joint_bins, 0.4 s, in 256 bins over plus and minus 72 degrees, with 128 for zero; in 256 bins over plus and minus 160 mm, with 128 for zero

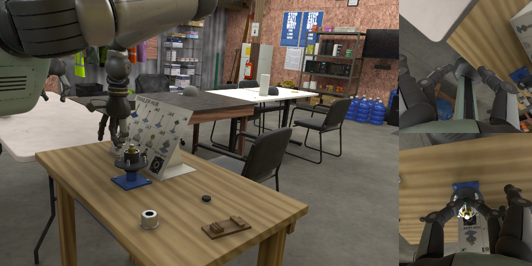R joints 107 20 -113 121 -67 6 118, 400 -61 149, -2 0 -100, 32 95 -1, 3, tips 0 -12 144, 23 78 145, 0 9 146, -23 77 145. L joints 133 55 -134 119 -73 17 -98, 453 321 234, -1 0 -100, 41 -91 0, 47, tips 0 33 145, 23 -102 129, 0 -32 147, -23 -102 129. Torso joints 655. Base. Camera -287 -749 459, 84 48 -27, 51 -86 6

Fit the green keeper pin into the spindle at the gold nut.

127 126 125 127 131 126 126 0 128 128 128 128 128 128 128 128 128 128 128 128 128 128 128 128 128 128 128 97 128 128 128 128 128 128 128 128 128 128 128 128 128 128 128 128
